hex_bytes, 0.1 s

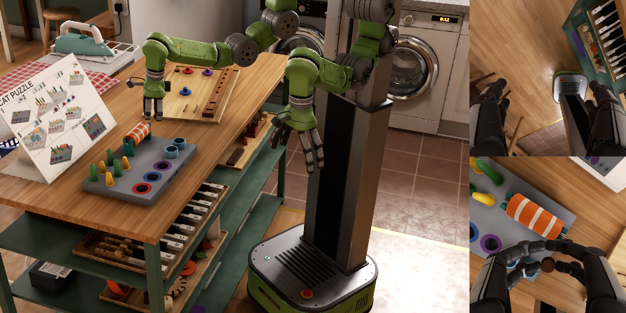R -274 892 1683, -14 99 0, -21 -3 98, 0, tips 18 -9 130, 18 4 130, -18 18 130, -18 -18 130. L 170 790 1286, 0 100 0, -58 0 82, 126, tips 18 74 147, 18 -74 147, -18 -74 147, -18 74 147. Base. Camera 1016, 0 53 85, 100 -1 0

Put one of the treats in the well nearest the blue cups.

8296D283280C828780FFF8008008008008008008008008008008008008007FC801800800800000800800800800800800800800800800800800800800800
